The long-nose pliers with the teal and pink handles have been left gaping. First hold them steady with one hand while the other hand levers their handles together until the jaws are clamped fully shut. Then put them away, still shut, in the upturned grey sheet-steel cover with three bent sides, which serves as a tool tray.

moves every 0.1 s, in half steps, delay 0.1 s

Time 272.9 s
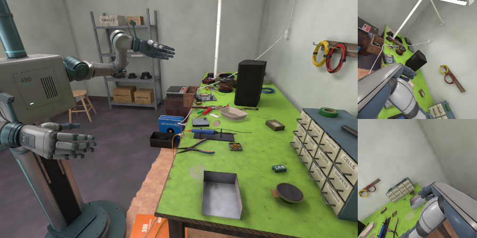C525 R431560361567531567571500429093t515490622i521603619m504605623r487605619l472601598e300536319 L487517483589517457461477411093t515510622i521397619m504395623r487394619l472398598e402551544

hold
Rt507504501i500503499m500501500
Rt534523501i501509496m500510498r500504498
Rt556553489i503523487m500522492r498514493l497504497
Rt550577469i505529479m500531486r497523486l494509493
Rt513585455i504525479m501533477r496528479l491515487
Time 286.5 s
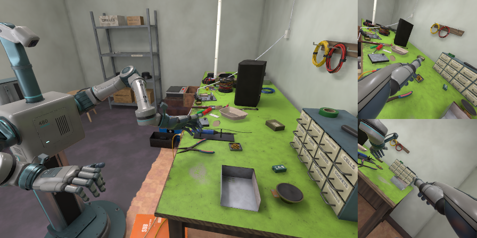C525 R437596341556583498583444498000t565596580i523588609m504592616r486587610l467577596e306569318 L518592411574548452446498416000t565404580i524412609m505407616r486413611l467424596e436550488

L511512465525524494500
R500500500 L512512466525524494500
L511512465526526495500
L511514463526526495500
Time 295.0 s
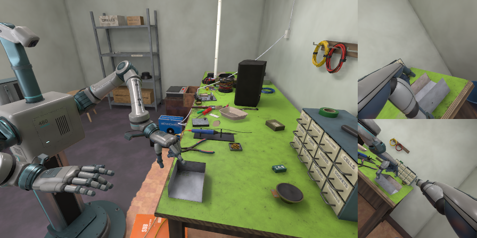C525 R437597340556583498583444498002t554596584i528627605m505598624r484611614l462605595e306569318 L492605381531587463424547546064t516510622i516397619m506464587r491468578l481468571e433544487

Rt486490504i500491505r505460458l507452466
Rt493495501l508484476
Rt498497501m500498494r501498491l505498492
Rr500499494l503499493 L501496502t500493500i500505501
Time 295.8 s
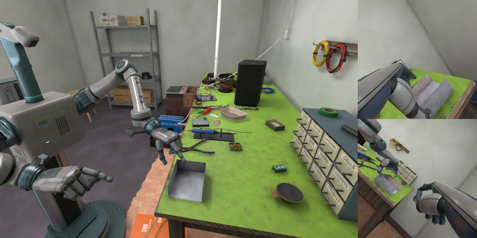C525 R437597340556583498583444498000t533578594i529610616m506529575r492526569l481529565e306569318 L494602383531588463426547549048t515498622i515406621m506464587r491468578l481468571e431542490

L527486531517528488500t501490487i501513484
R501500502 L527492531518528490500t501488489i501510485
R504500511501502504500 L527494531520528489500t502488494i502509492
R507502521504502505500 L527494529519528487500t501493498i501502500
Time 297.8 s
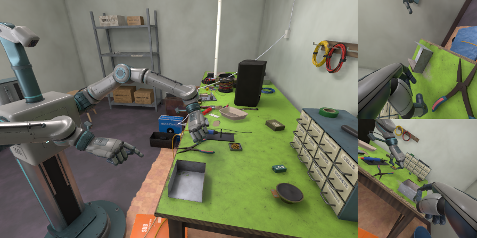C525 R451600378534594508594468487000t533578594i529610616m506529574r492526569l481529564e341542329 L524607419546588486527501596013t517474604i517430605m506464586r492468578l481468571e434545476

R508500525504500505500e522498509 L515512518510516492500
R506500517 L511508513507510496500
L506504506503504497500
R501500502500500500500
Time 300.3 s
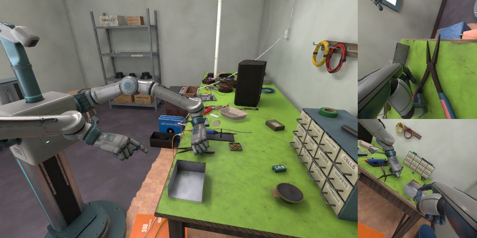C525 R453600384530595511595472486000t533578594i529610616m506529574r492526569l481529564e347540332 L527625422548586485543491590012t517474604i517431604m506464586r492468578l481468571e440559474

L500500500
Li500499501
Li500499501
hold
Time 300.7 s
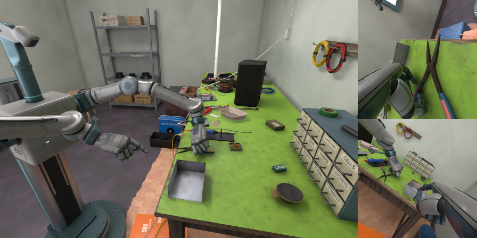C525 R453600384530595511595472486000t533578594i529610616m506529574r492526569l481529564e347540332 L527625422548586486543491590012t517474604i517430605m506464586r492468578l481468571e440559475

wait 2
L499500503
L497498505
L497500505i499500501
L499502503
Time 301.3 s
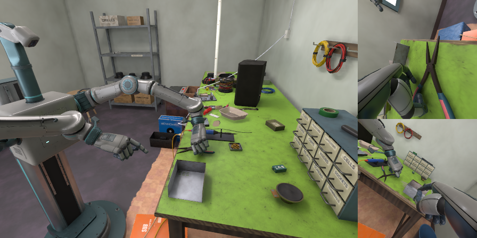C525 R453600384530595511595472486000t533578594i529610616m506529574r492526569l481529564e347540332 L527625423548586486543491590013t517474604i517430605m506464586r492468578l481468571e439558475

hold
L501502502
Li500500499
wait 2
L500502500
Lt500495500i500505500
L500502500
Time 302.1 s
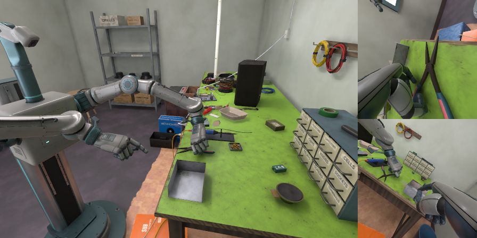C525 R453600384530595511595472486000t533578594i529610616m506529574r492526569l481529564e347540332 L527625423548586486543491590013t517474604i517430605m506464586r492468578l481468571e439558475

hold
Li501505500
hold
Lt501498500i501505499
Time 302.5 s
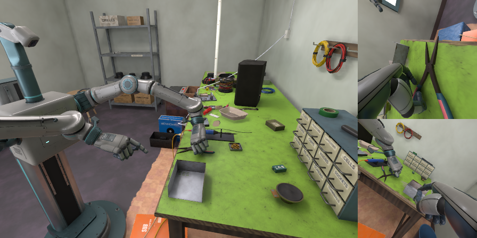C525 R453600384530595511595472486000t533578594i529610616m506529574r492526569l481529564e347540332 L527625423548586486543491590005t517469604i518435605m506464586r492468578l481468571e439558475

Lt500497500i500505499
Lt500497500i500505499
Lt500499500i501504499
Lt501497498i501504498r500501499l501500500
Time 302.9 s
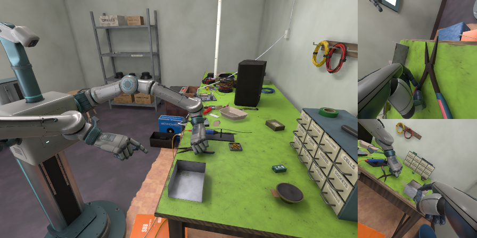C525 R453600384530595511595472486000t533578594i529610616m506529574r492526569l481529564e347540332 L527626423548586486543491590000t517467604i519441604m506464586r492468578l481468571e439558475

Lt502487493i503512492m500501497r500501496l501500497
L500502500t502478486i504519485m500502496l502501496
L500504500t502480487i504518486m500502496r500501496l502501496
Lt503478485i505519486m500502496r500501496l502500496
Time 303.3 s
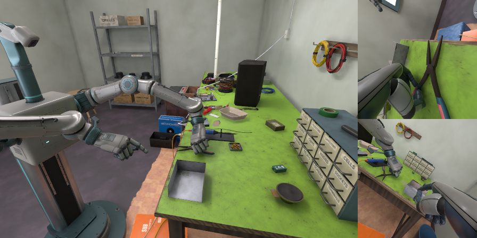C525 R453600384530595511595472486000t533578594i529610616m506529574r492526569l481529564e347540332 L527625423548586486543491590000t518466604i519443603m506465584r492469576l482468568e439558475

Lt503476482i505521483m500502496r500501496l502500496
Lt503475481i505522482m501501496r500501496l501501496
L502506499t504475480m501501496r500501496l501501496
Lm500501496r500501496l500500496
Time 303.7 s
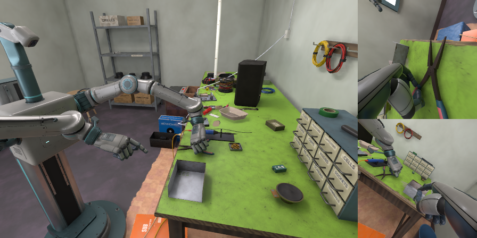C525 R453600384530595511595472486000t533578594i529610616m506529574r492526569l481529564e347540332 L526625423549586486543491590000t517464605i519443604m507467579r492470572l484469563e439557475

Lm500501496r500501496
Lm500501496r500501496l500500498
Lm500500497r500500496l500499498
R503502501
R507504508501500502500 L499506498499494503500t504476479m500499498r500500497
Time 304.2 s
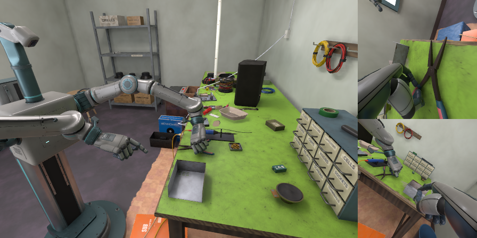C525 R453600384530595511595472486000t533578594i529610616m506529574r492526569l481529564e347540332 L527625423549586486543491590000t517464605i519443604m507468573r492472566l483469558e439558475

R515506518502502506500 L498504494498488507500
R520508529505504509500 L496504493499482511500
R522512535505504509500 L495504491498476513500
R525512538505504509500 L492504490499472515500
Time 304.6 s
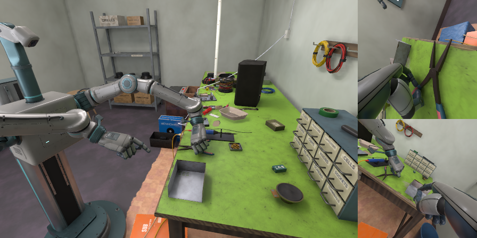C525 R455601388526596512596476484000t533578594i529610616m506529574r492526569l481529564e351539335 L526625422546588489535493593000t516464606i519443604m507468571r492472564l483469556e439556475

R525512538506504511500 L493506492499472515500
R525512538508504510500 L496506495497472516500
R525512538507504508500 L497506497497472516500
R525512538505504509500 L498506501499472515500
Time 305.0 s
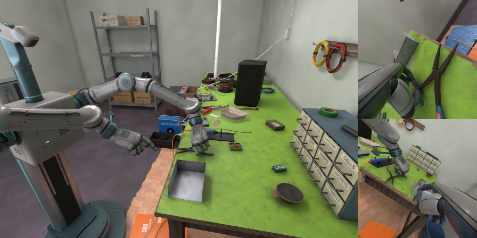C525 R460604397519597516597484480000t533578594i529610616m506529574r492526569l481529564e361539341 L525625421538593496516497599000t515464605i519442604m507467571r492472564l483469556e438553473

R525510538505502509500 L499506503499472517500
R527512537506504511500 L499506503499472517500
R527512537505504509500 L501506504499472515500
R525514538505504509500 L502506506499472515500
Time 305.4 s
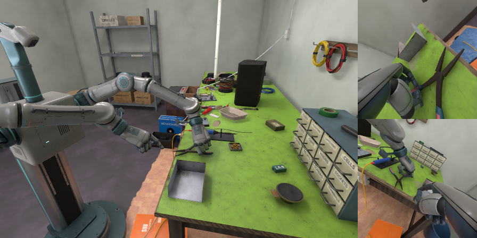C525 R465607405513597519597492477000t533578594i529610616m506529574r492526569l481529564e369540348 L524625421527596502496499600000t515463605i519442604m507467571r492472564l483469556e437552471

R527514535505502509500 L500506506499472515500
R529514537504502507500 L500506506499470515500t506476478m500500499
R529514537504504507500 L502508506499470515500
R529516535504504505500 L503508508499472515500
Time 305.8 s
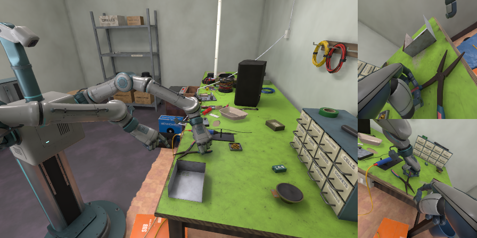C525 R471609413507597522597499475000t533578594i529610616m506529574r492526569l481529564e377543355 L524625422515599505475499597000t515463605i519442604m507467571r492472564l483469556e436551469

R531516534503502503500 L503508508499472515500
R532518531503500503500 L501508508499472515500
R533520529 L501508508499472515500
R530518526 L500508506501474515500
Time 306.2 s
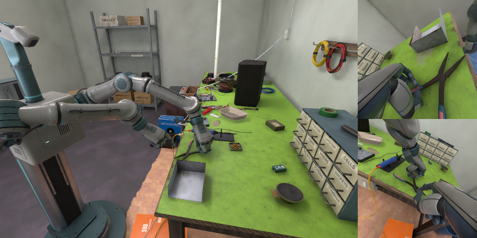C525 R477613421503597525596504473000t533578594i529610616m506529574r492526569l481529564e384548362 L523625424503600506456496590000t516463606i519442604m507467570r492472564l483469556e436551467

R523514519 L502508506500480513500t506476477i505522482
R520510514 L501508504499484509500
R514510510 L501508504500488506500
R508506506
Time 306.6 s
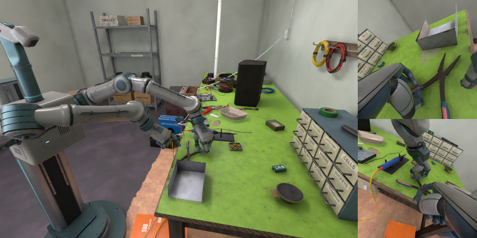C525 R482616425503597525596504473000t533578594i529610616m506529574r492526569l481529564e388552368 L523625424494600505443493582000t517463606i519443604m507467570r492472564l483469556e436552465

L498508501501498502500
Li505521483
hold
hold
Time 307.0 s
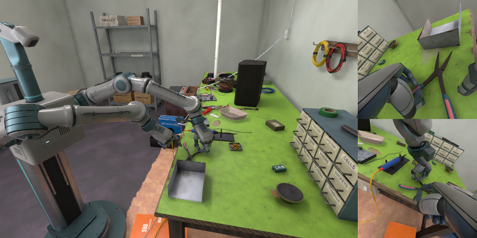C525 R483617426503597525596504473000t533578594i529610616m506529574r492526569l481529564e389553369 L523626425493600505441492580000t520464606i519443603m507467570r492472564l483469556e435552465

hold
Lt502476476i505521484
R502500499
hold
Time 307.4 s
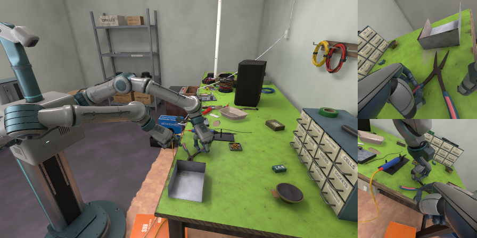C525 R483617426503597525596504473000t533578594i529610616m506529574r492526569l481529564e388553369 L523626425493600505441492580000t521463606i519443603m507467570r492472564l483469556e435552465

hold
hold
L500506500t500485489i502511493
Lt499500500i501500500r500500501
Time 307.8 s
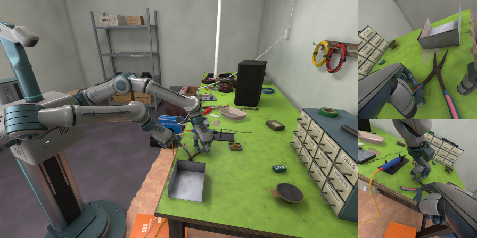C525 R483616426503597525596504473000t533578594i529610616m506529574r492526569l481529564e388553369 L523626425493600505441492580000t521464606i519443603m507468570r492472564l483469556e435552465

Lt500502500i499498500r500500501
Lt500505500i499496501r500500499
L500504500t499507501i498493502m500500504r500500503l500500502
Lt498505500i498493502m500498510l500500508
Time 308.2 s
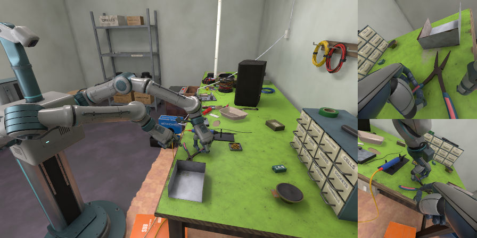C525 R483617426503597525596504473000t533578594i529610616m506529574r492526569l481529564e388553369 L523626425492600505441491580000t521467606i519440604m507468570r492472565l483469557e435552465

Lt498501499m499498511r499498508l500500505
L500500500t498498498i500498500m499498509r499499506l500499508
Lm499498507r499499505l499499505
Lm500499503r500499503l499499504
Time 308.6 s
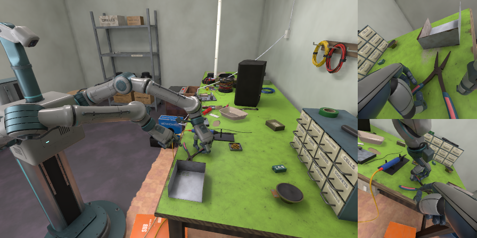C525 R483617426503597525596504473000t533578594i529610616m506529574r492526569l481529564e388553369 L523626425492600505441492580004t518469605i518435605m506466582r492471573l483468565e436552465

L500502500t499495500i500504500m500498503r500498504l500499505
Lm500499502
Li501504500m500499502
Lt500503500i501505499
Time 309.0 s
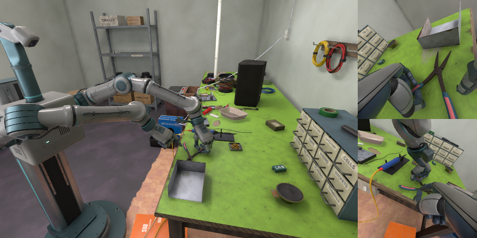C525 R483617426503597525596504473000t533578594i529610616m506529574r492526569l481529564e388553369 L523626425492600505441492580000t517465604i518438605m506464586r492469578l482468570e436552465

Li500501500
Lt501493495i501508495m500501498r500501498l501500499
L500502500t502482489i503516488m500502496r500501496l501501496
L500504500t503476485i505521483m500502496
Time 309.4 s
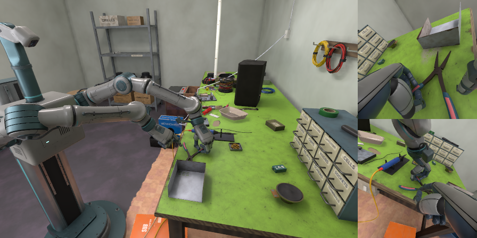C525 R484617426503597525596504473000t533578594i529610616m506529574r492526569l481529564e388553369 L523627425492600505441491580000t518465603i519442603m506464585r492469578l482468569e436552465

Lt503478485i505519485m500502496r500501496l501501496
L500504500t503475483i504519485m500502496r500501496l501501496
Lm500501496r500501496l501500496
L500506500m500501496r500501496l501500496
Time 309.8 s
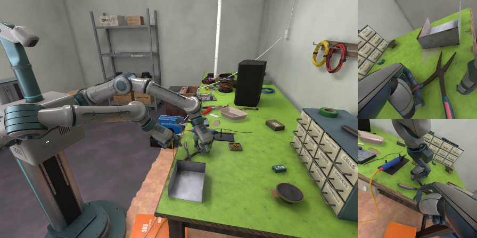C525 R483616426503597525596504473000t533578594i529610616m506529574r492526569l481529564e389553369 L523627425492600505441492580000t517463604i519443602m506467580r492470573l483469564e436552465

R502502499 Lt504477482i505520484m500501496r500501496l501500496
Lm500501496r500501496l501500496
Lm500501496r500501496l500500497
Lm500501496r500500496
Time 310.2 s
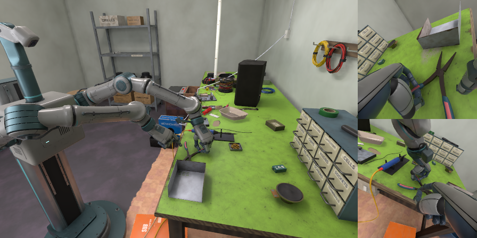C525 R483617426503597525596504473000t533578594i529610616m506529574r492526569l481529564e389553369 L523626425493600505441492580000t517463604i519443603m507468575r492471568l484469558e436552465

hold
R504508499500502500500 Lt504477481m500500497r500500497
R508520499
R510528499502502499500
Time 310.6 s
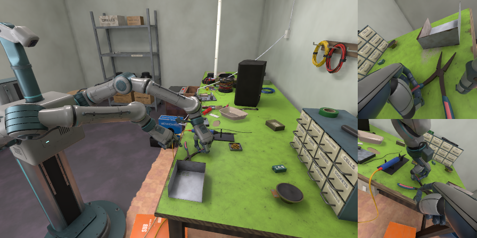C525 R484618426504597525596503472000t533578594i529610616m506529574r492526569l481529564e389553369 L523626425493600505441492580000t517463604i519443603m507469571r492472565l483469557e436552465

R510528499
R510520499
hold
hold
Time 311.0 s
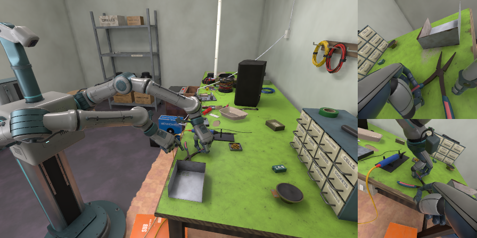C525 R486622426504596526596503472000t533578594i529610616m506529574r492526569l481529564e390556370 L523626425493600505441492580000t518463604i519443603m507468570r492472565l483469557e436552465

hold
R499504498
R499508498
R502510499
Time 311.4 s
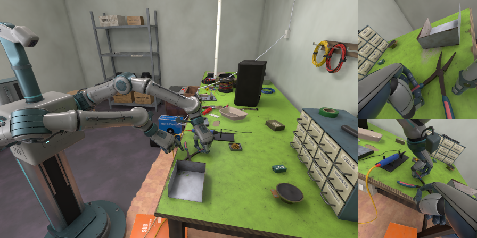C525 R485623426504597526596503472000t533578594i529610616m506529574r492526569l481529564e390556370 L523626425493600505441492580000t518463604i519443603m507468570r492472565l483469557e436552465

R503510501
R502512499
R500512500
R500512500502502499500
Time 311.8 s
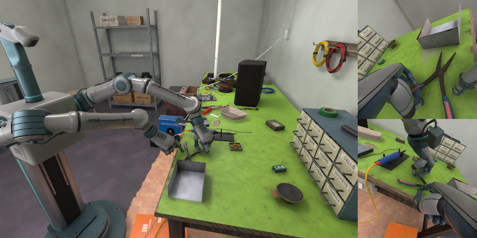C525 R486625426504597526596503472000t533578594i529610616m506529574r492526569l481529564e391557370 L523626425493600505441492580000t518463604i519443603m507468570r492472565l483469557e436552465

R502512499
R502500499500500500500 L502502499
hold
hold
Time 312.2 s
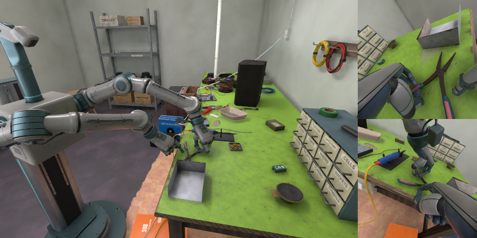C525 R486625426506596526596502471000t533578594i529610616m506529574r492526569l481529564e390557369 L523626425492600505441492580000t518463604i519443603m507468570r492472565l483469557e436552465

R500502500
hold
Lt504477480i505520485m500499499r500499498
hold
R506500500
R511498502
R516498505
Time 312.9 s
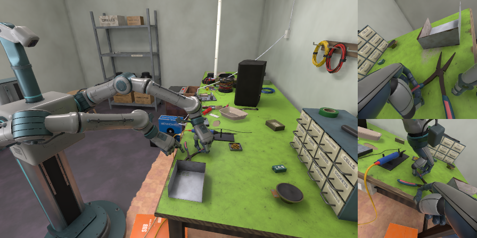C525 R486625426505596526596503471000t533578594i529610616m506529574r492526569l481529564e391558370 L523626425492600505441492580000t518462604i519443603m507468570r492471564l483469557e436552465

R519500506
R521500506
R518500504
R516500503
